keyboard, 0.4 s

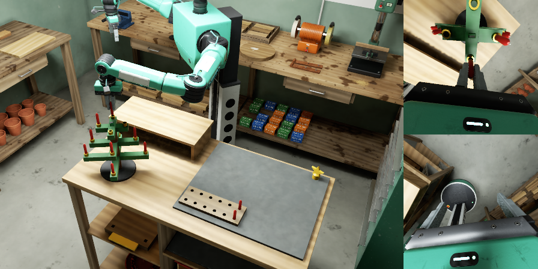R -476 951 2087, 0 100 0, -41 0 91, 110. L -376 988 1426, -1 100 0, -100 -1 3, 11. Base. Camera 1319, 1 62 78, 100 -2 0

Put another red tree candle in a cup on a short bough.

L> f17 s1 x11
